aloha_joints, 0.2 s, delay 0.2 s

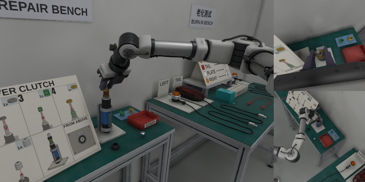R joints 39 94 -88 106 -118 68 59, 849 159 969, 61 16 -77, 26 -97 0, 28. Torso joints 625. Camera 155 354 1204, 85 -41 -33, -42 -91 4
[0.673, 1.645, -1.533, 1.850, -2.064, 1.188, 1.022, 0.25, 0.625]

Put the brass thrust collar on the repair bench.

[0.674, 1.664, -1.511, 1.847, -2.036, 1.202, 1.012, 0.00, 0.625]
